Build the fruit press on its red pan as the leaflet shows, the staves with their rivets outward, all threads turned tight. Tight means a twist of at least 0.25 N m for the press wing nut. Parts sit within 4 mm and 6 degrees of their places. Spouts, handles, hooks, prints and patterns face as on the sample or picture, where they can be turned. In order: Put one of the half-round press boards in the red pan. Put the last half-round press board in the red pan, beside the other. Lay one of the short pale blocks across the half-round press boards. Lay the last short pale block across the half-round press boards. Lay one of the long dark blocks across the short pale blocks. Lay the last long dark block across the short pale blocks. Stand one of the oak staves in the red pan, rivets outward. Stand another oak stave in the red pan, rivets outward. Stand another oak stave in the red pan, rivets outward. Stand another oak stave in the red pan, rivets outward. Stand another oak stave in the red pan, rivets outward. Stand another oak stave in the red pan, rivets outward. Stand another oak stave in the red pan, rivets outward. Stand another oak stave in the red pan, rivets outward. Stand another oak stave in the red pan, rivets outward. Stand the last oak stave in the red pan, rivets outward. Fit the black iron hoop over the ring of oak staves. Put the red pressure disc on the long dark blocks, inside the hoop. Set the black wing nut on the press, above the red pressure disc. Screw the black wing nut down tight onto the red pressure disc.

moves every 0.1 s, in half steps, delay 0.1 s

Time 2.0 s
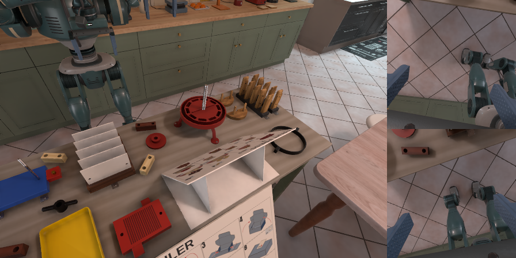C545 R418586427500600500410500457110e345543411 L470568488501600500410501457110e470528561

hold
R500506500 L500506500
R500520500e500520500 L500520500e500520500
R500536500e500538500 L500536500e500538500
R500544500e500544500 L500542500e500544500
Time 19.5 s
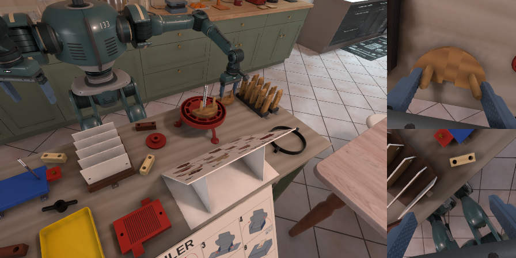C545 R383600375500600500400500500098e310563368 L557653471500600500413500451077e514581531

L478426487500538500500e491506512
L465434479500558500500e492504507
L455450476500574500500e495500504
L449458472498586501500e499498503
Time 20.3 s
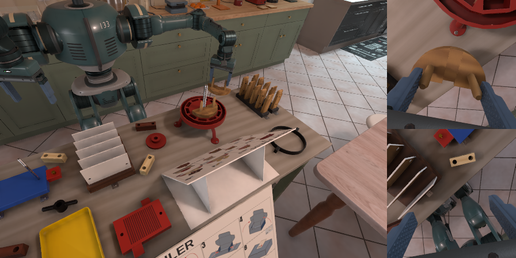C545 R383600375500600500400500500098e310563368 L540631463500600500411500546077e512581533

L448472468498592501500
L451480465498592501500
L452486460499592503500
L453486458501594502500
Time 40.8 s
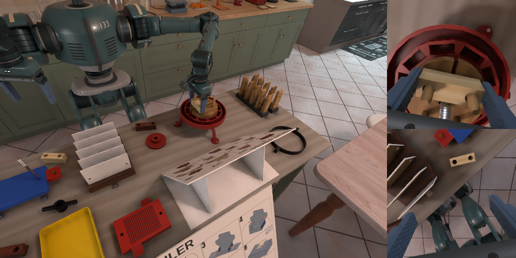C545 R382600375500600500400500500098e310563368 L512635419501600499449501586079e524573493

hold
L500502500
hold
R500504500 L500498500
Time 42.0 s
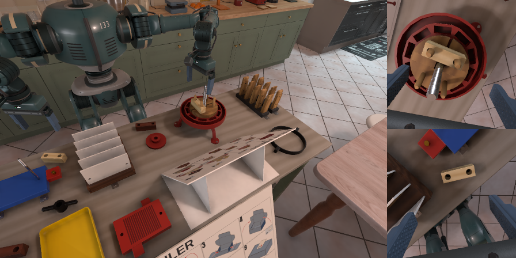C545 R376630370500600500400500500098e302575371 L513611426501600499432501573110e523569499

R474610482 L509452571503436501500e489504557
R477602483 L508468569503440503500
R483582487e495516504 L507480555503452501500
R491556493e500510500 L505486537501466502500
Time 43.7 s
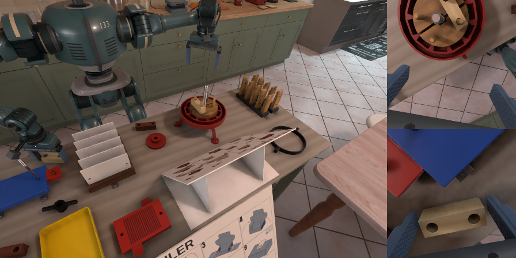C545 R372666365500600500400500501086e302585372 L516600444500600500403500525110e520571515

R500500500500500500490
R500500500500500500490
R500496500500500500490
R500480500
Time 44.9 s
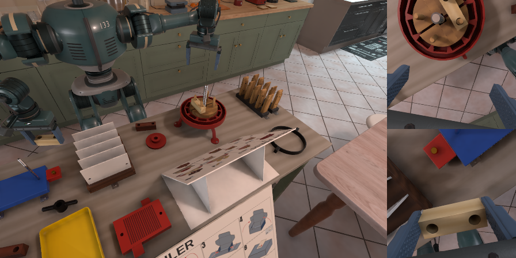C545 R381637366500600500401500486079e306577369 L516600444500600500403500525110e520571515

R593448511500456500500
R600458513500454500500
R605462513500452500500
R605462513499452498500e606474483
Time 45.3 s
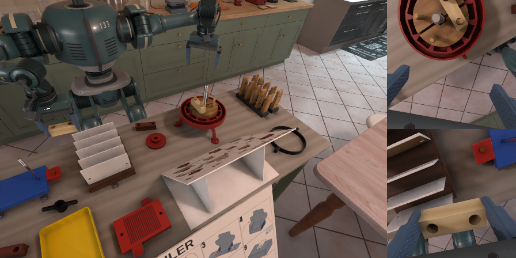C545 R400624368499600500410499457079e325571360 L516600444500600500403500525110e520571515

R603462514499452498500e604472492
R603464514499452498500e602478499
R605464513499450498500e602484506
R605464513499450498500e603484514
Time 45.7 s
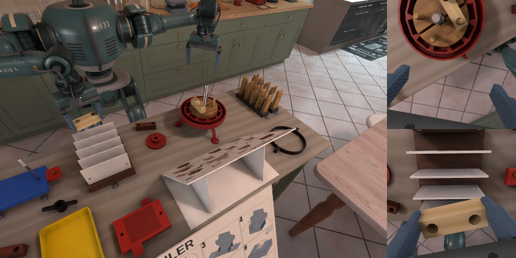C545 R422616371500600500431499428079e348566358 L516600444500600500403500525110e520571515

R603464514500452500500e604484522
R603462514500452500500e600484530
R603462514499452498500e596484537
R603464514499452498500e600486547
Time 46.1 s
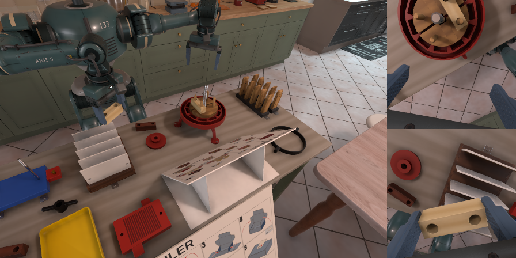C545 R444608374499600500461500408079e370562362 L516600444500600500403500525110e520571515

R602464512499452498500e599488556
R591466510499456498500e587490558
R577472508499462498500e574490558
R551488505499476498500
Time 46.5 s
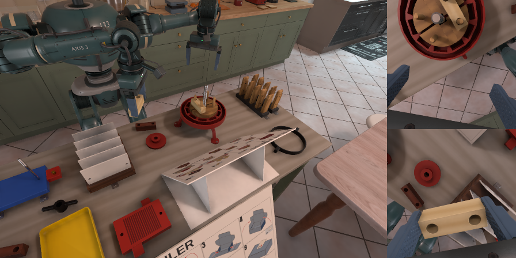C545 R465601376500600501495500400079e391560373 L516600444500600500403500525110e520571515

R528502501497488499500
R512506498497494499500
R504504499500498500500
hold
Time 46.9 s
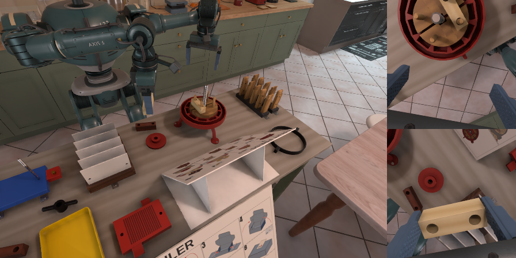C545 R472600377500600500507500400079e399559379 L516600444500600500403500525110e520571515

hold
B500500501
B501503508
B504508522
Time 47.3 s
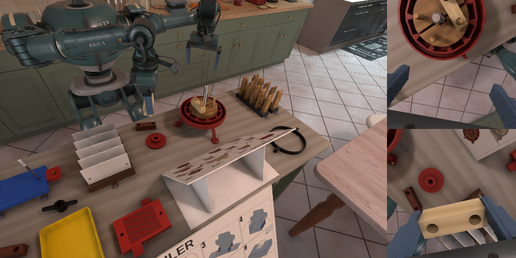C545 R473600377500600500507500400079e399560379 L516600444500600500403500525110e520571515

B507514539
B509520553
B511524563
B512526569
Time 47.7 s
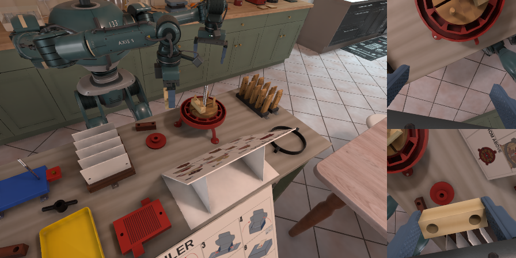C545 R491600389500600500519500402079e414560381 L526600460500600500401500513110e521571529

B512526572
B511526571
B510524565
R498498501 B509520554
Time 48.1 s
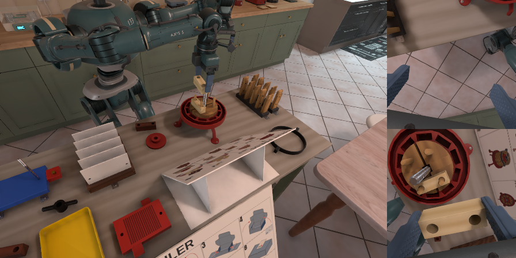C545 R519600413500600500539500408079e445560389 L538600490500600499400500492110e519571556

B507515542
B505509525
hold
hold
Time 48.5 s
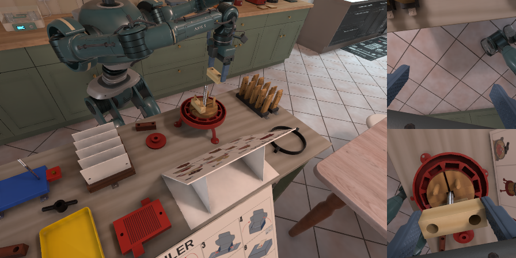C545 R531600428500600500549500413079e462560398 L541600507500600499402500482110e515571573

hold
hold
hold
hold
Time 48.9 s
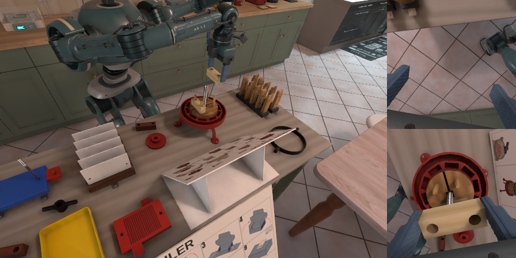C545 R530600427500600500549500413079e462560397 L541600506500600500402500482110e515571572

hold
R502516506
R503536514500498500500
R504560518500496500500
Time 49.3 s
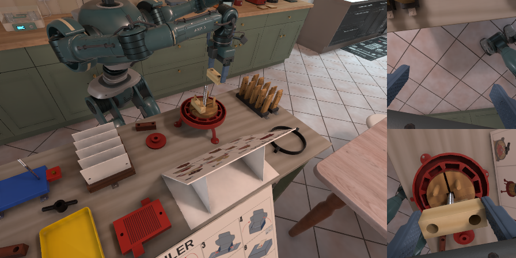C545 R530602428500600500549500413079e463560398 L541600506500600500402500482110e515571573

R505572515
R504566511500498500500
R502546506
R499524504
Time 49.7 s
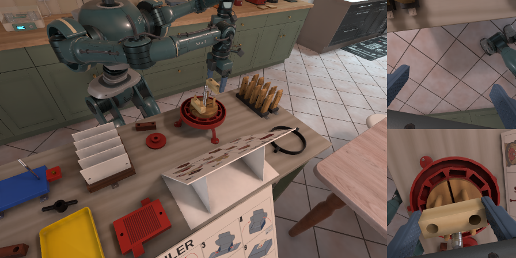C545 R531616431500600500551500414079e464567397 L541600506500600500402500482110e515571573

R500508500
hold
hold
R495508498500498500500
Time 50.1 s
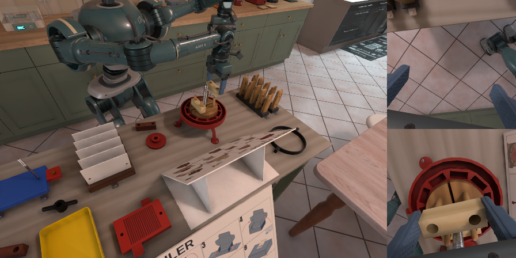C545 R531618431500600500551500414079e464569397 L541600506500600500402500482110e515571573

R490518495499496498500
R490526495e493506481
R495526498
R500530500
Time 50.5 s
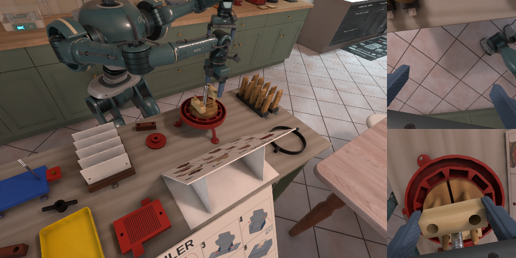C545 R530622430501600500552499415079e463570394 L541600506500600500402500482110e515571573

R500540500
R500546500
R500546500
R500538500
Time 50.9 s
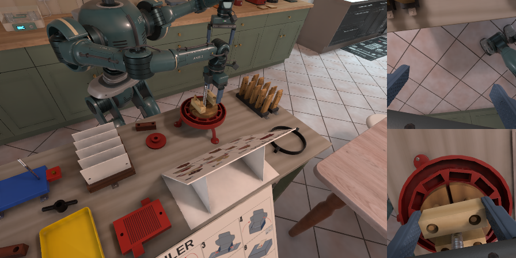C545 R530630430501600500552499415079e464574394 L541600506500600500402500482110e515571573

R500528500
R500514500
hold
hold
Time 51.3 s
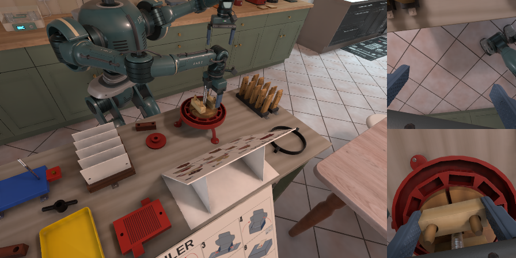C545 R530635431501600500552499415079e464578394 L541600506500600500402500482110e515571573

R500502500500500500515
hold
hold
hold
R500488500 L493504492
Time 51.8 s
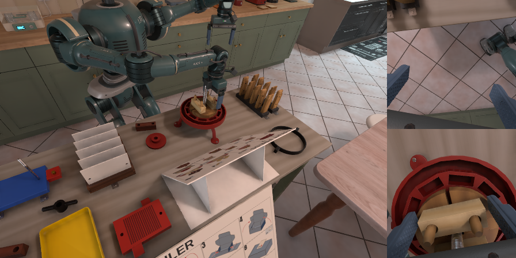C545 R530635430501600500552499415094e464578394 L541600506500600500402500482110e515571573

R500468500 L482512479
R496442495500502500500e494464494 L464522460
R491420488500506500500e492454490 L447534443
R478410474500514500516e482450473 L434540430
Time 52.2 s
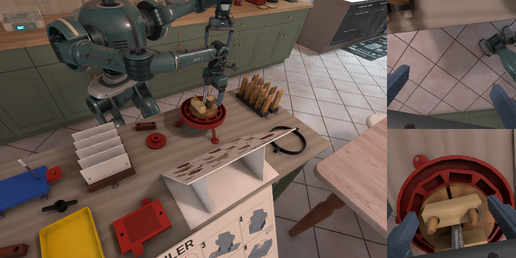C545 R530629430501600500552499414094e463574393 L537603502500600500402500482110e516570571

R462416459502524499500e470454451 L430542425
R449426442503534501500e453460434 L430544423500498500500
R441434432501540502500 L429544421
R436448428501542502500 L430544423
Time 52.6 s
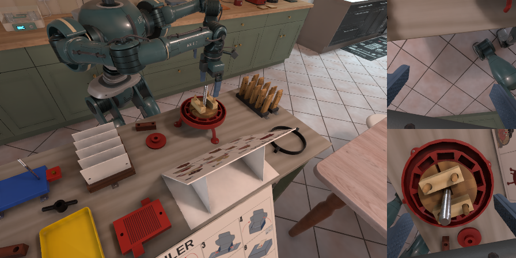C545 R522611422501600500537500407110e457564384 L522612487501600500402501482110e522567562

R429466421501546502500 L430544423501500502500
R425480416501548502500 L429544421e538484395
R427490416501548502500 L429544421500500500500e532484388
R427492416501548502500 L430544423e525492382
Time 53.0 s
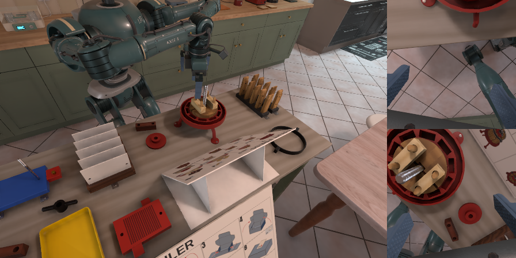C545 R507603406501600500505500400110e443561369 L507621471500600500402500481110e531563543

R425494416501548502500 L430544423e517500377
R425494416501548502500 L430544423e506504375
R424494415501550502500e408500459 L429546421
R424492415501550502500 L429546421
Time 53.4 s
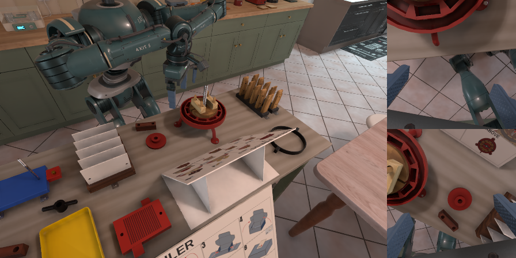C545 R492601388501600500470501405110e424561357 L492631455500600500402500481110e534563516

R425490416498548501500 L430544423500498500500
R425492416498548501500 L430544425
R427492416500548500500 L430544423
R427494416501548502500 L430544423
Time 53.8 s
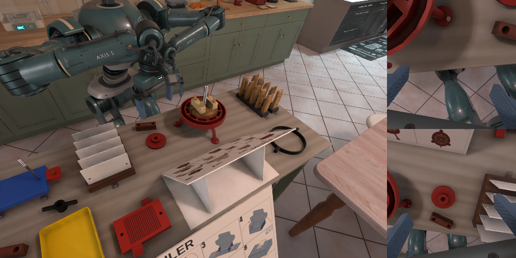C545 R475599370501600500437500422110e405563351 L477640439500600501402500480110e529567490

R425492416501548502500e420508495 L430544423
R425492416501548502500e423504500 L434542428
R424492415500550500500 L437540431
R429496421498546501500 L452536445
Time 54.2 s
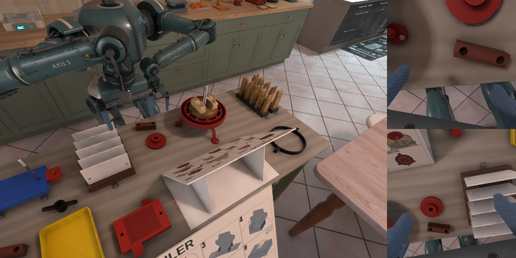C545 R460598353501600500414501449110e387565350 L462650424500600500402500480110e518575470

R439496431499540503500 L471534466
R456504450499530503500 L488524485
R475516471500516500500 L496512495
R489520487500506500500
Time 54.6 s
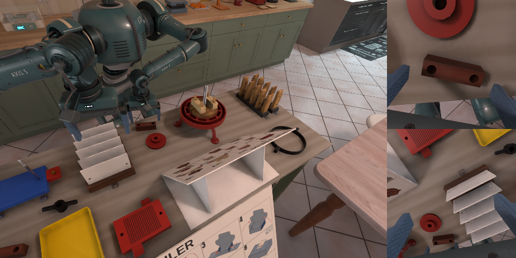C545 R447597339500600500403500476110e377568351 L454656416500600500402500481110e510580462

R496512495
R500504500
hold
hold
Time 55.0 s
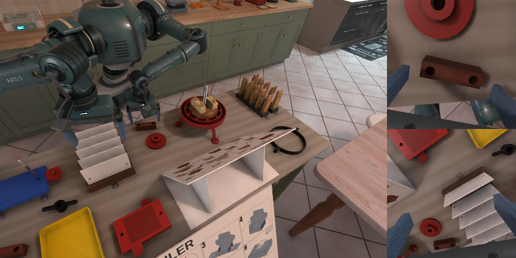C545 R445600337500600500402500479110e375569351 L454657416500600500402500481110e510581461

L500520500e497502497
L500540500
L500546500
L500538500
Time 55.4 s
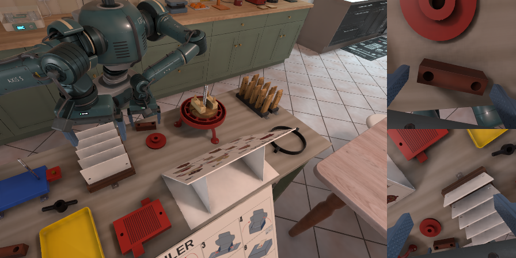C545 R445600337500600500402500479110e375570351 L454662416500600500402500480110e510582461

L500524500
hold
hold
L500500500500500500460
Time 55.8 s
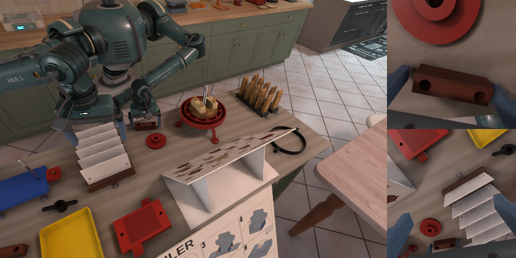C545 R445600337500600500402500479110e375569351 L454666416500600500402500481110e509585461

L500500500500500500460
L500500500500500500460
L500500500500500500460
L500500500500500500490
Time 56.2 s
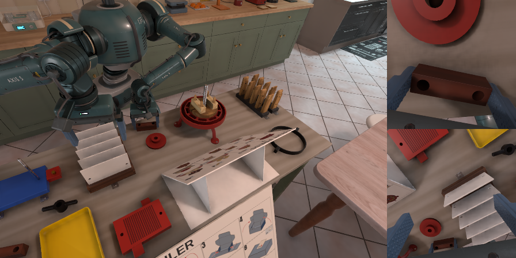C545 R445600337500600500402500479110e375569351 L454666416500600500402500481093e509585461

L500500500500500500490
L500496500500500500490
L501480502
L505458502
L519432506500496500500
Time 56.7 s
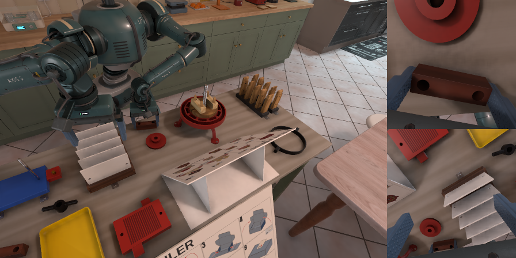C545 R445600337500600500402500479110e375569351 L454664416500600500402500481093e509585461

L537418514500494500500
L560420525500490500500e546444551
L578430533500488500500
L588438538502486499500
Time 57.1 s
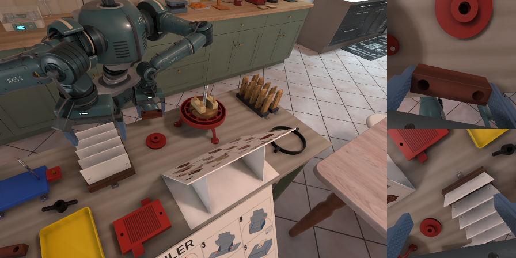C545 R445600337500600500402500479110e375569351 L464648419500600499403500475093e516575467

L588442538502486499500
L588442538500486500500
L590442538500486500500
L591442533502486499500e526466578
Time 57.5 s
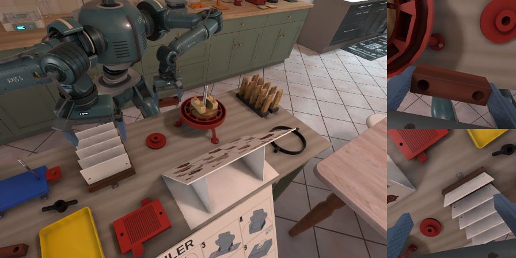C545 R445600337500600500402500479110e375569351 L482635427500600499406500465093e527568484

L592440531502486499500
L590442525500486500500
L592444518500486500500
L586452507500488500500
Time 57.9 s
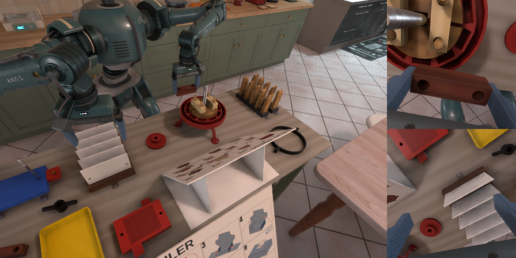C545 R445600337500600500402500479110e375569351 L502622433500600499410500456093e532562501

L575466501500490500500
L551486499502492499500
L529502498
L512508498
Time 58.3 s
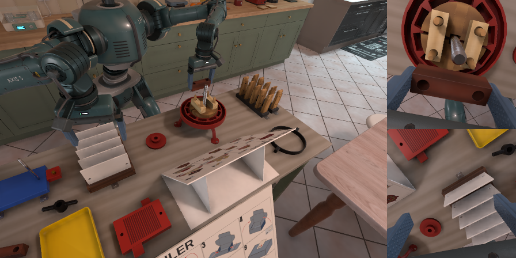C545 R445600337500600500402500479110e375569351 L516617433500600500414500450093e533561506

hold
hold
hold
L500508489497500499500
L504518482495500498500
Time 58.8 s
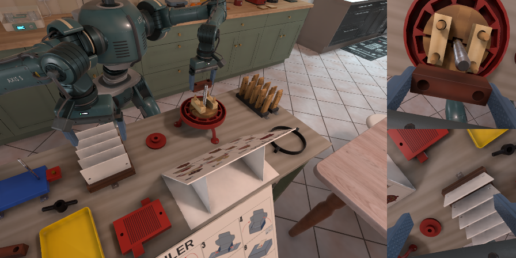C545 R445600337500600500402500479110e375569351 L516618432500600500414500450093e533561506

L505524483
L503524490
L501526497e502506499
L502528499e502508499
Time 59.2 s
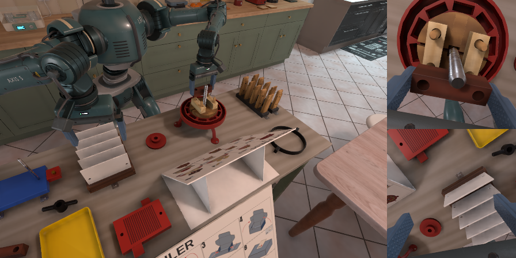C545 R445600337500600500402500479110e375569351 L517622429501600498413500450093e533563504

L500526500e502510499
L500524500e502512499
L500512500e501502502
hold
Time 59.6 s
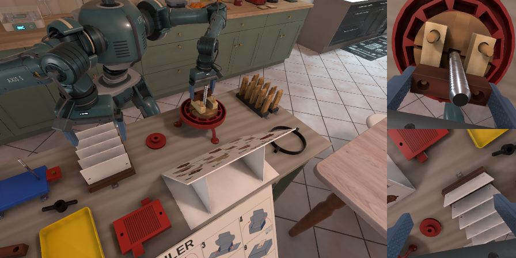C545 R445600337500600500402500479110e375569351 L517627429501600498413500450093e533565504

L500504500498500501500
hold
hold
L500504500500500500515
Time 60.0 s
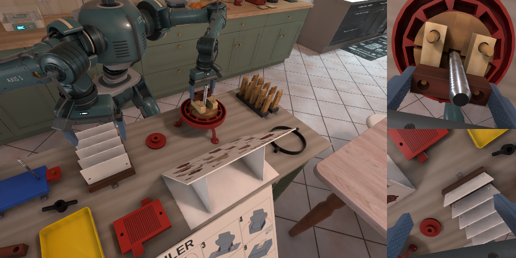C545 R445600337500600500402500479110e375569351 L517627429501600498413500450093e533565504

hold
hold
hold
R497502499 L500494500
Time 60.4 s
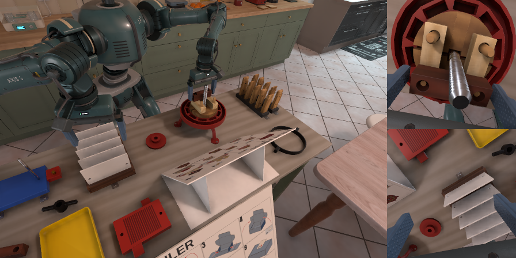C545 R445600337500600500402500479110e375569351 L517628429502600498413500450108e533565504

R486512490 L500476500
R471524479 L503454501500500500460
R448538463500502500500 L503426503500504500460
R434550454 L508410510501510502460
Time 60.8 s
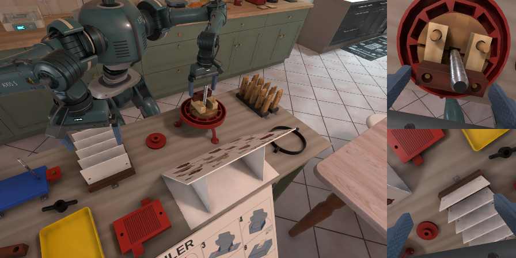C545 R441604334500600500402500479110e372570351 L517621430501600498413500450101e533563505

R426558448 L521420522500526500460
R423560445 L535446538500542500460
R422560443 L553468559500562500460e505498562
R423560445 L565478574500578500460e506506575
